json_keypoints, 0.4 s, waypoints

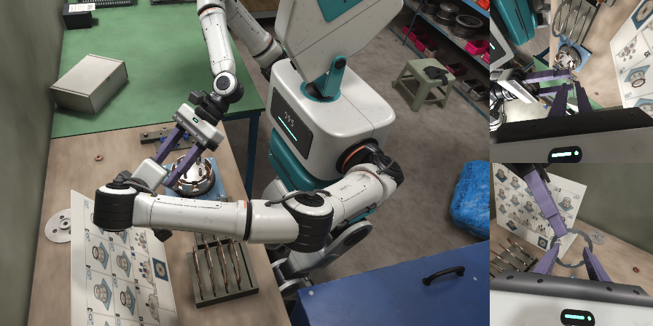R 490 1 194, 76 24 -61, 29 -96 -1, 60. L 515 40 226, -32 -68 -66, 76 23 -61, 20. Base. Camera 565 572 855, -31 -59 -74, -91 41 5
{"right": {"points": [399.3, -27.3, 267.5, 478.5, 39.4, 194.8, 501.9, -37.3, 194.1]}, "left": {"points": [553.3, 121.4, 304.9, 530.0, 44.6, 213.5, 499.5, 35.3, 237.8]}, "base": [0.0, 0.0, 0.000]}

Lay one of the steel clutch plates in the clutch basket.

{"right": {"points": [395.4, -35.7, 261.2, 473.1, 31.0, 186.3, 496.4, -48.0, 185.4]}, "left": {"points": [553.3, 121.8, 304.7, 530.1, 44.9, 213.3, 499.6, 35.5, 237.7]}}
